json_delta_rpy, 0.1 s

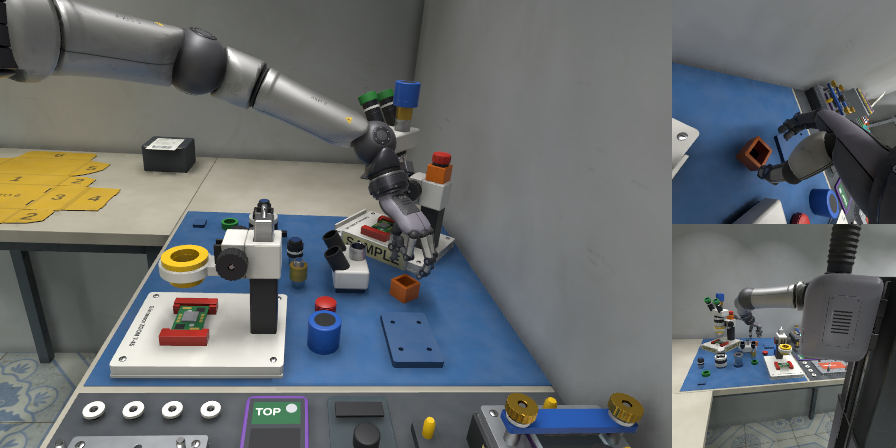R 375 -590 67, 0 0 -100, -63 -78 0, 51, tips 12 7 105, 20 71 105, 5 71 105, -8 34 55. Base. Camera -266 -606 413, 89 19 -42, 24 -97 7

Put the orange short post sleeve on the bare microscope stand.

{"arm": {"position": {"x": 1.0, "y": 0.3, "z": -1.2}, "grip": 0.64}}
